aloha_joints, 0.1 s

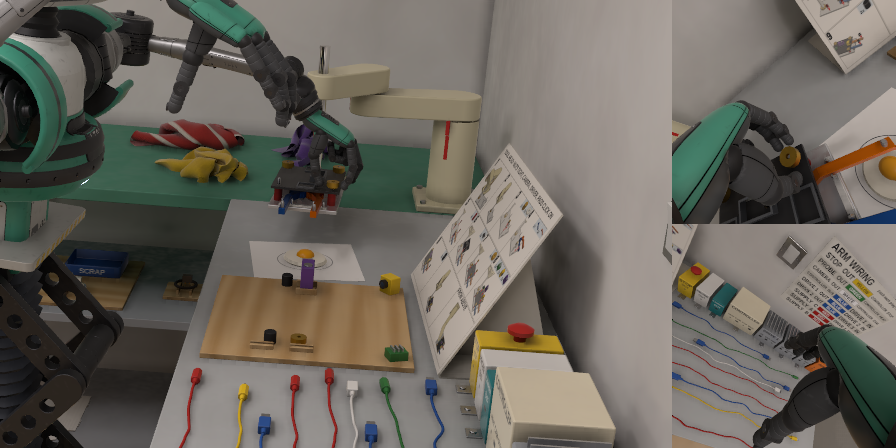R joints 13 99 35 94 98 -95 9, 393 -472 456, 0 0 -100, 100 0 0, 96, tips 15 -12 123, 21 106 124, 4 106 125, -13 107 122, -28 104 102. L joints 106 94 -107 112 -109 52 -153, 465 428 133, 0 0 -100, -100 -5 0, 33, tips 16 -23 124, 24 -71 126, 6 -71 125, -10 -40 64, -21 -39 57. Torso joints 292. Base. Camera 566 -1638 713, -4 95 -31, 99 7 8
[1.848, 1.641, -1.862, 1.961, -1.900, 0.900, -2.662, 0.34, 0.016, -0.023, 0.124, 0.024, -0.071, 0.126, 0.006, -0.071, 0.125, -0.010, -0.040, 0.064, -0.021, -0.039, 0.057, 0.221, 1.722, 0.610, 1.635, 1.710, -1.660, 0.152, 1.00, 0.015, -0.012, 0.123, 0.021, 0.106, 0.124, 0.004, 0.106, 0.125, -0.013, 0.107, 0.122, -0.028, 0.104, 0.102, 0.292, 0.000, 0.000, 0.000]

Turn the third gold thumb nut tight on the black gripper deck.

[1.819, 1.580, -1.841, 2.028, -2.161, 1.103, -2.104, 0.34, 0.016, -0.023, 0.124, 0.023, -0.070, 0.126, 0.006, -0.071, 0.125, -0.010, -0.040, 0.065, -0.021, -0.040, 0.059, 0.219, 1.724, 0.609, 1.634, 1.711, -1.658, 0.151, 1.00, 0.015, -0.012, 0.123, 0.021, 0.106, 0.124, 0.004, 0.106, 0.125, -0.013, 0.107, 0.122, -0.028, 0.104, 0.102, 0.292, 0.000, 0.000, 0.000]
